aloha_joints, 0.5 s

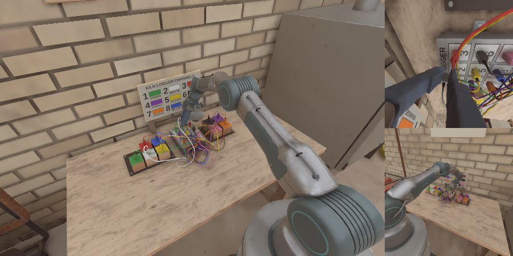R joints 12 70 47 26 64 -94, 794 -66 95, 11 38 -92, -94 35 2, 12. Torso joints 283. Base. Camera 45 324 760, 66 -40 -64, -54 -84 -3
[0.214, 1.224, 0.813, 0.453, 1.109, -1.633, 0.14, 0.283, 0.000, 0.000, 0.000]

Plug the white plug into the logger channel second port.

[0.214, 1.230, 0.811, 0.453, 1.104, -1.635, 0.00, 0.282, 0.000, 0.000, 0.000]
